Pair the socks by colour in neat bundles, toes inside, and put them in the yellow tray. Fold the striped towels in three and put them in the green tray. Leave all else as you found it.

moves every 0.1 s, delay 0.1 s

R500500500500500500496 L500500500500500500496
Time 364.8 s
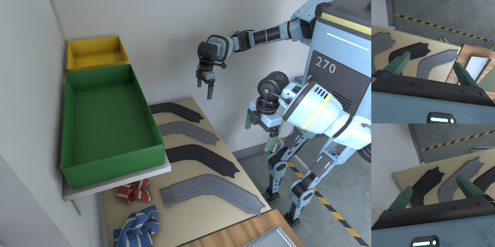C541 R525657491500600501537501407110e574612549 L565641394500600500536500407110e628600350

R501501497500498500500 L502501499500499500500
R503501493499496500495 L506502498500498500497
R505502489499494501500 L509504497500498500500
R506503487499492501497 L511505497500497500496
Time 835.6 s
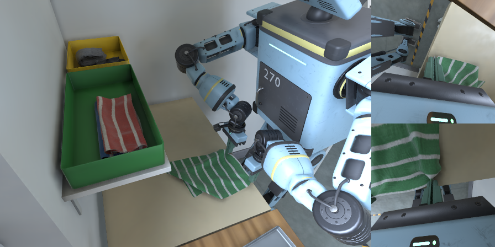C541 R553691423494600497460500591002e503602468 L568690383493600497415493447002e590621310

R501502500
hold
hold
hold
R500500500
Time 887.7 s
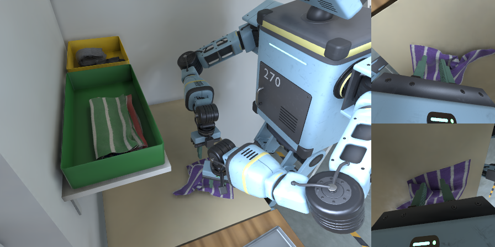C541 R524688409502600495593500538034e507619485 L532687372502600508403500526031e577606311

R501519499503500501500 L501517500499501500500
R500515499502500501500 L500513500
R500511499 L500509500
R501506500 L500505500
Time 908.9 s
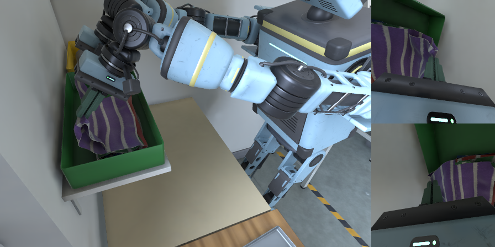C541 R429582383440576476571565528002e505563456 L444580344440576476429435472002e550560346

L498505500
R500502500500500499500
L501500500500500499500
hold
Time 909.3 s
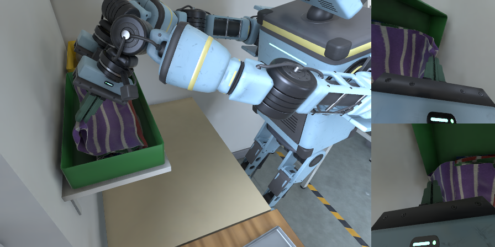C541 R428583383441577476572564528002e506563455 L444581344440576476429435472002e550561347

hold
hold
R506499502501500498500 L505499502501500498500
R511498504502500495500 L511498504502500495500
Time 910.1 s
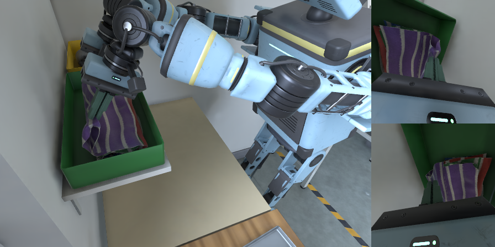C541 R436583386451585481579552531002e505561457 L452581347451585480421447469002e551559345

R518507507504499490500 L518509506504500490500
R518510506503500490500 L517510506504500489500
R516511506504500490500 L516510506504500489500
R514510506504500489500 L515510506503500490500
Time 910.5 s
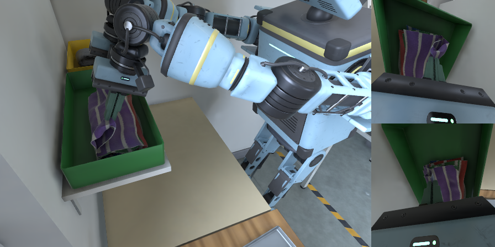C541 R444587390465592486586538534002e505561457 L459585350465592486414462466002e551560345

R513510504504500490500 L513510505503500490500
R512510503503500491500 L512510504504500491500
R511511504503500492500 L511511504503500492500
R510512504503500492500 L510511503502500493500
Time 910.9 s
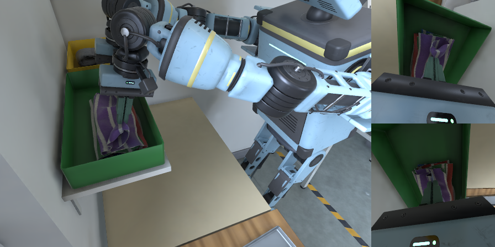C541 R449592391478597491590524536002e506562455 L464590352477597491410475464002e550561347

R508510503502500494500 L507510503502500494500
R506507502501500496500 L505508502502499495500
R503504501501500498500 L503504501
hold
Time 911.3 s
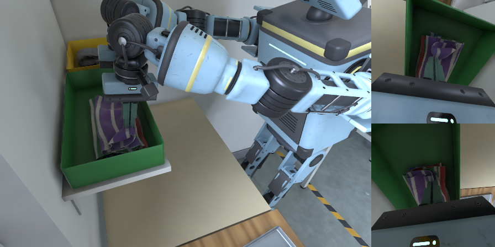C541 R451595393484599493592517536002e506564454 L467593353484598493409483463002e549562348

R500500500
hold
hold
R502495501 L503495501500500501500e503495493
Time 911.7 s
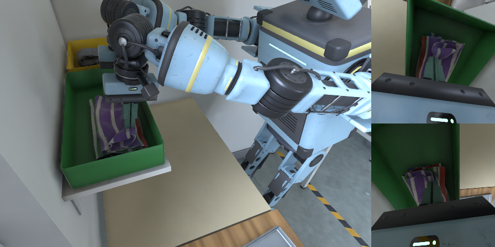C541 R451595393484599494592517536002e506564454 L467593353484598493409483463002e549562348

R505489502500500501500 L505490501499500502500
R506485503499500503500 L507486501499500502500
R506487504499500502500 L507487502500500502500
R505487503499500502500 L506486502499500502500
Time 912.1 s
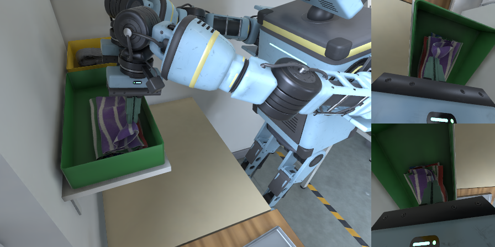C541 R454590394481598492591520536002e504562458 L469588354481598492409479464002e552560343

R504487502499500502500 L505487501499500502500
R503490501499500502500 L504490501
R503492501 L502493501500500501500
R501496501500500501500 L501497501
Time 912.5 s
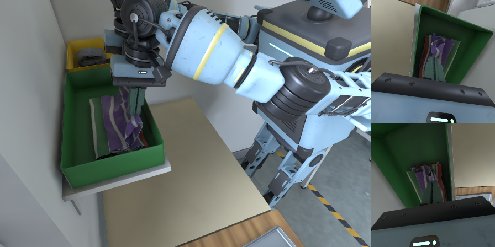C541 R455585394478597491590523536002e504561460 L471583354478597491410476464002e553558341

R500499500 L500499500
hold
hold
hold
R495488498498500504500 L495488498498500505500
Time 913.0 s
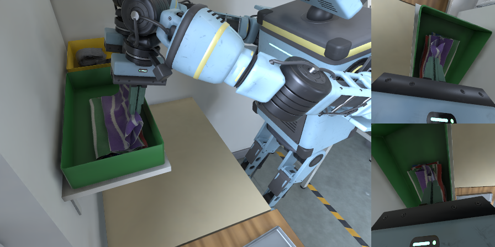C541 R455585394478597491590524536002e504561460 L471583354478597491410476464002e553558341

R490476496497500508500 L490475496496500509500
R487470495496500511500 L487469494496500512500
R483472494495500514500 L483473494495501513500
R479477492494500515500 L479478492495500514500
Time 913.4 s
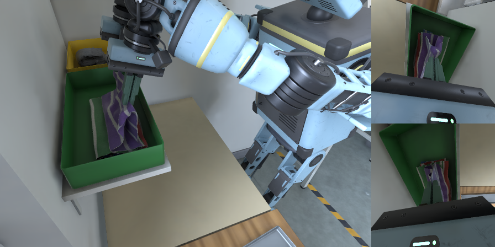C541 R451575392466593486586537534002e505556460 L467573352465592486414462466002e554553342

R477483492494500515500 L477483492495500515500
R475489492495500514500e499497503 L476488491495500515500
R476493491495500513500 L476492491495500513500
R478501491496501510500 L478502492496500510500
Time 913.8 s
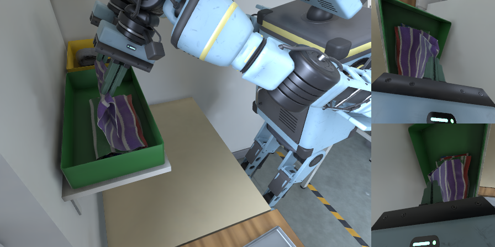C541 R440568389447582479576557531002e505555461 L457566348446582479424442470002e554553342

R480511493497501507500 L479511493497500507500
R481520493498500505500 L481520493498500505500e497510500
R483523494499500504500 L484523494499500504500e497511499
R486521494 L486521495
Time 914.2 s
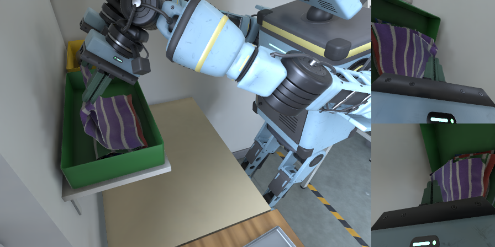C541 R432574385439575476570566528002e504560459 L448572345439575475430434473002e553558342

R488518495499500502500 L488518495500500502500
R491518496 L491518496
R493517498 L493517498499500501500
R496515499 L496515499
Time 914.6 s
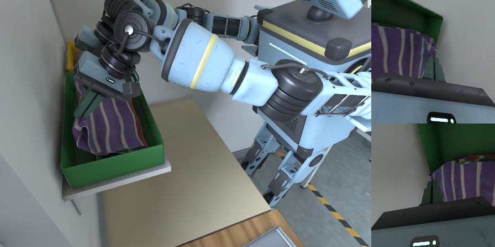C541 R427582383437574475569567527002e505564457 L443580343437573475432432473002e551562344

R499515500 L499516500500500499500
R501513500500500499500 L501513500
R501509500 L501509501
R501505500 L501505500
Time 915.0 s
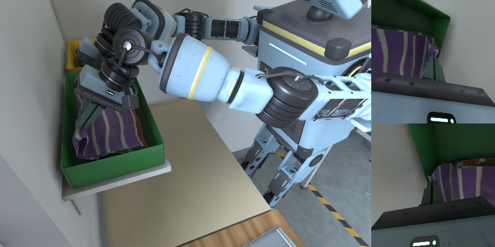C541 R427588383438574475569567527002e504567458 L442586343437574474431432473002e551565342

R500502500501500500500
hold
R500500500
hold
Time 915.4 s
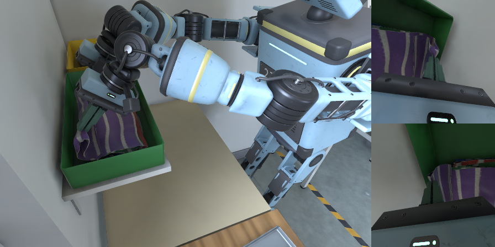C541 R427589383438575475569567528002e504567457 L443587343438574474431433473002e551565342

R501501501 L500500500501500499500
R506503502501500496500 L506503502502500496500
R512505504502500493500 L512505505503500493500
R516505505503500491500 L516507506503500491500
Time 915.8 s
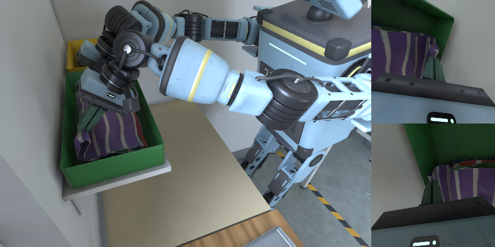C541 R429590384441577476572564528002e503567458 L444588343441577476429436471002e551565342

R517506507504500490500 L517506506503500490500
R516505505504499490500 L515505506503500490500
R514505505503499491500 L514504505503500491500
R513504505503500492500 L513504505503500492500
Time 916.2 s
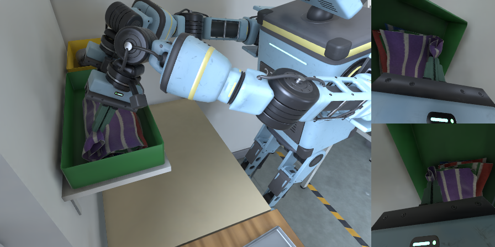C541 R436592386452586481580551532002e504566458 L451590346452586480420448469002e551564343

R512503505503500493500 L512503504503500493500
R512502504503500493500 L512503505503500493500
R512503504503500493500 L512503504503500493500
R513503505503500493500 L513503505503500493500
